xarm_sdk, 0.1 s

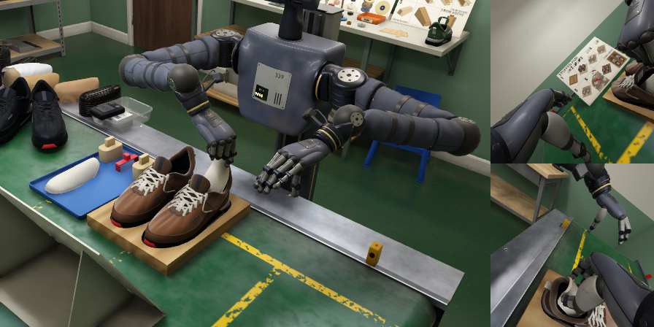R 461 96 963, -10 1 -99, 2 100 0, 19, tips 15 21 125, 15 64 126, 7 45 62, -10 42 56, -22 42 51. L 519 302 1002, 44 -7 -90, -85 31 -44, 96, tips 15 12 123, 21 -106 124, 4 -106 125, -13 -107 122, -28 -104 102. Base. Camera 1322 759 1608, -71 -49 -51, -61 79 9
right.set_servo_cartesian([461.1, 95.8, 962.8, 179.8, -5.9, 178.7])
right.set_gripper_position(171)
right.move_thumb(15.0, 20.5, 124.7)
right.move_index(15.5, 64.4, 125.7)
right.move_middle(6.8, 45.2, 62.4)
right.move_ring(-10.4, 42.1, 55.9)
right.move_little(-21.9, 41.6, 50.9)
left.set_servo_cartesian([519.4, 302.4, 1001.8, -154.1, 4.4, -107.9])
left.set_gripper_position(850)
left.move_thumb(15.5, 12.2, 123.0)
left.move_index(21.4, -105.7, 124.0)
left.move_middle(4.4, -105.9, 125.4)
left.move_ring(-12.5, -107.1, 121.9)
left.move_little(-27.8, -104.1, 102.4)
base.move(0.0, 0.0, 0.0)

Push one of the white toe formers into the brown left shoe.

right.set_servo_cartesian([472.1, 98.5, 951.6, 179.5, -1.9, 178.2])
right.set_gripper_position(37)
right.move_thumb(16.1, 36.6, 121.6)
right.move_index(17.6, 49.4, 121.3)
right.move_middle(6.8, 45.3, 62.4)
right.move_ring(-10.2, 41.9, 56.0)
right.move_little(-21.4, 41.1, 51.4)
left.move_thumb(15.6, 11.6, 123.4)
left.move_index(21.4, -106.0, 124.0)
left.move_middle(4.4, -106.0, 125.3)
left.move_ring(-12.5, -107.3, 121.8)
left.move_little(-27.7, -104.5, 102.2)
base.move(-0.1, 0.0, 0.0)
